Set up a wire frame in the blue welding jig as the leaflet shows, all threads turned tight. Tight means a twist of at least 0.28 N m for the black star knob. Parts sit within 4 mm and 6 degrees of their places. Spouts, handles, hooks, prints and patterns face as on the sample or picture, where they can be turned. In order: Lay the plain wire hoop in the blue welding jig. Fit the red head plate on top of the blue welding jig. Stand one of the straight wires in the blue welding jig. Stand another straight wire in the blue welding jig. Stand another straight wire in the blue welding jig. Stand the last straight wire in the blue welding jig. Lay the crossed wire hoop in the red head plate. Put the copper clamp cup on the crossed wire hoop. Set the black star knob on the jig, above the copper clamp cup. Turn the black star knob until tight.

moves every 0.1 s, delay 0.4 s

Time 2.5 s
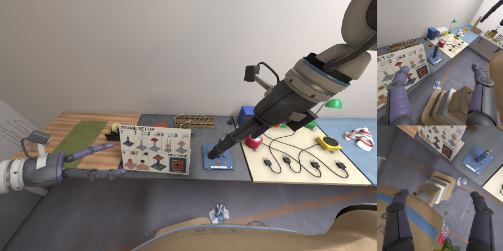C546 R530559291470595508583522551126t500426646i500574647e603503300 L451578293578542547561469427126t500575646i500426647e363558218

R501499499 L501499499
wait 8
L501498499
L501495499
L501490498
L501482498
L501473499
L501465500e497480510
L501461499e497478510
L501463499e499485512
L501468499
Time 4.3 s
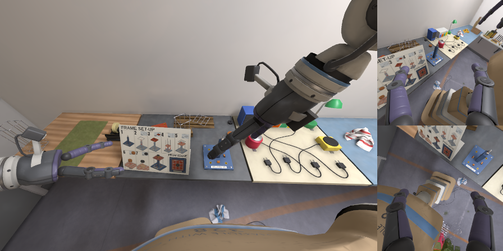C546 R530559291470595508583522551126t500426646i500574647e603503300 L451574293578542547561469427126t500575646i500426647e363557218

L501477499
L501486499
hold
hold
L501499498
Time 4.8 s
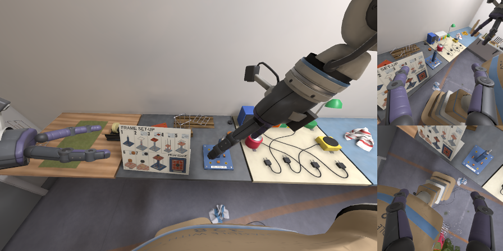C546 R530559291470595508583522551126t500426646i500574647e603503300 L451556293577542547561469427126t500575646i500426647e362549224

hold
hold
hold
L502498499
L502498498
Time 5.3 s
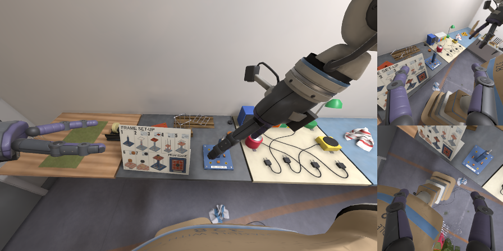C546 R530559291470595508583522551126t500426646i500574647e603503300 L451553293578542547561469427126t500575646i500426647e362548225

L502498498
hold
hold
hold
B502501500
B507502499
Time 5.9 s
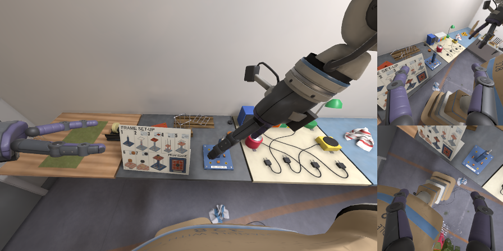C546 R530559291470595508583522551126t500426646i500574647e603503300 L452553293578542547561469427126t500575646i500426647e362548225

B514505497
B521507496
B527509495
B533511493
B538513492
B542515492
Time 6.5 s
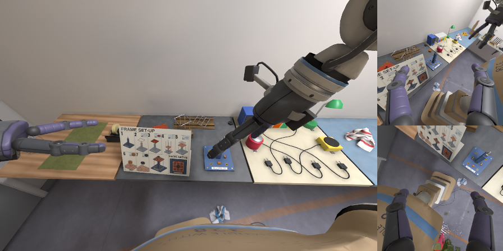C546 R530559292469595508583522551126t500426646i500574647e602504301 L451552294578542547561469427126t500575646i500426647e362548226

B546516491
R500499499 B546515491
B546515491
B545515491
B543515491
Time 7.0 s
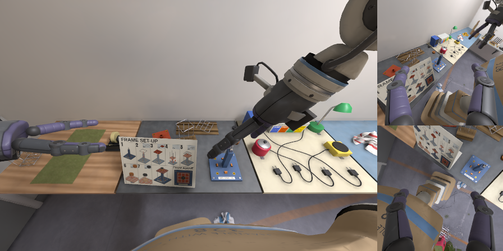C546 R530559291470595508583522551126t500426646i500574647e602503300 L451553294578542547561469427126t500575646i500426647e362548226

B539513492
B534512494
B528510495
B522508496
B515505497
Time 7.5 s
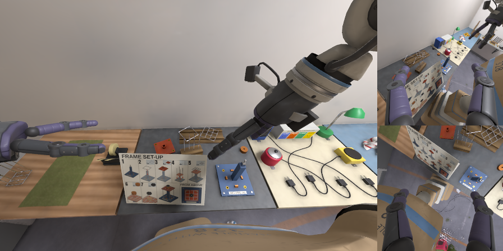C546 R530559291470595508583522551126t500426646i500574647e604503298 L452553293578542547561469427126t500575646i500426647e363548223

B507502498
hold
hold
hold
hold
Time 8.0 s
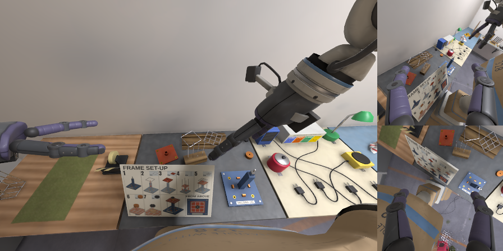C546 R531559290470595508583522551126t500426646i500574647e604503299 L452553292578542547561469427126t500575646i500426647e363547224

hold
R501501500 L501501499
R501505498e497509504 L501505498e501508502
R501510497e495517506 L501510498e501516504
R501516498e495523506 L501516499e501522505
